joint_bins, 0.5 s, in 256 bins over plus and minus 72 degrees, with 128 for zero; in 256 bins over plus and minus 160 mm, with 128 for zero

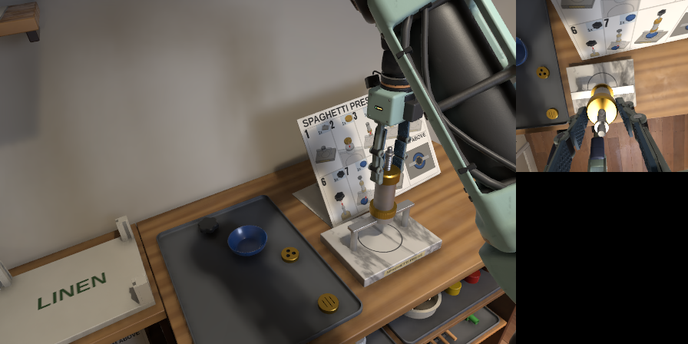R joints -13 39 -55 99 36 62 119, 474 -220 230, -1 1 -100, 12 -99 -1, 53. Torso joints 411. Base. Camera 1 288 679, 76 -33 -55, -46 -88 -10

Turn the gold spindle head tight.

128 127 129 129 127 127 125 123 128 128 128 128
